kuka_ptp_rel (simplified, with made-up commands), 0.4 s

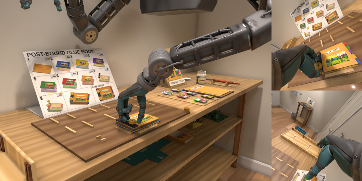R joints 33 23 -14 126 23 -114 26, 506 -214 433, 0 0 -100, 100 0 0, 96, tips 15 -12 123, 21 106 124, 4 106 125, -13 107 122. L joints 33 49 -75 102 68 -37 -33, 382 109 59, 0 0 -100, -23 97 0, 34, tips 15 -22 124, 24 -71 125, 6 -71 126, -10 -40 66. Torso joints 594. Base. Camera 883 596 333, -71 -67 -24, -69 73 0

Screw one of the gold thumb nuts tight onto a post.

R: PTP_REL {A1 0.11, A2 0.01, A3 0.05, A4 0.01, A5 0.07, A6 -0.14, A7 -0.03}
L: PTP_REL {A1 -22.54, A2 -6.25, A3 19.37, A4 7.82, A5 -45.34, A6 -10.30, A7 50.11}
L: GRIP(34.5)
SET_torso({t1 -0.9})
